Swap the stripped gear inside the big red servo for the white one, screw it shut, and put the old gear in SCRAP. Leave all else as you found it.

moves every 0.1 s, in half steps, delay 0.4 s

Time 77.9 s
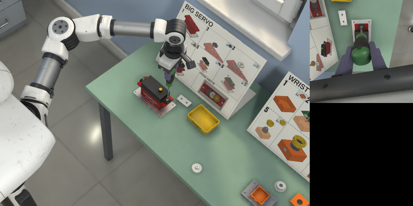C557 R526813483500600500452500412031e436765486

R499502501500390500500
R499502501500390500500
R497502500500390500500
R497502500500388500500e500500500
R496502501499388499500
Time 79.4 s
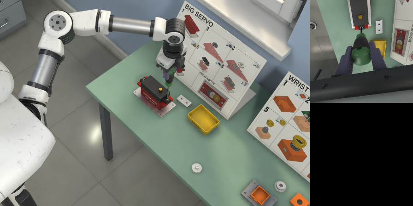C557 R526813484500600500558500582031e435754482

R486438502497502497500e483506508
R460460510490504490500e443520521
R433506514486504483500e402536530
R419534519482504478500e378546528
R415542520481506477500e369554519
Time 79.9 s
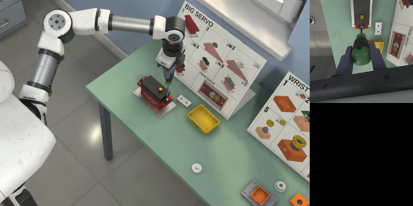C557 R525808483501600500554500584031e434753482

R412546520479504475500e368552506
R412544517481504477500e370562496
R409544517482504475500e379578488
R412544520482506475500e383586478
R413546522482506475500e396580469
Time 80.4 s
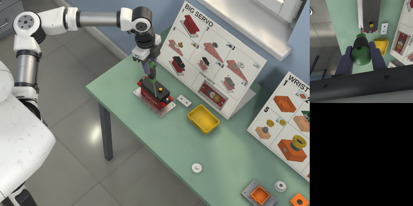C557 R506812488518597486558501582032e409762488

R422544519484504480500e409578465
R437548512488502484500
R457554510492502488500
R476560506
R486562508
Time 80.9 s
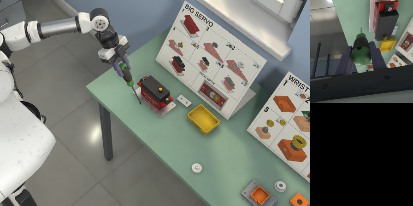C557 R482825493539587470561500579032e377782483

R475562518
R462558530503500503500
R459558536507500510506
R462564533512500516500
R465570530514500517500
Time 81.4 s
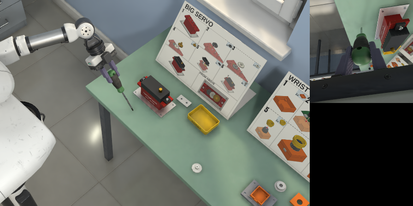C557 R474840495545582465562500578032e366796477

R468570525515500516500
R475566518514500515500e500512497
R483560514511500514500e507512502
R487554512508500512500
R490544507508500509500
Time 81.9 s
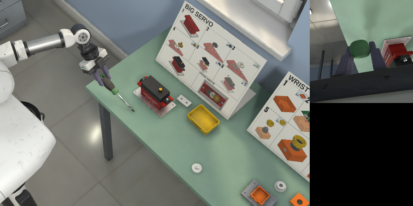C557 R463857504536589471562500578032e364799475

R493526504
hold
hold
R500504500500500503510
hold
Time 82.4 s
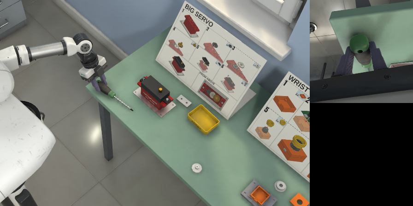C557 R459871507528594479562500578032e365802475

hold
hold
hold
hold
R500486500
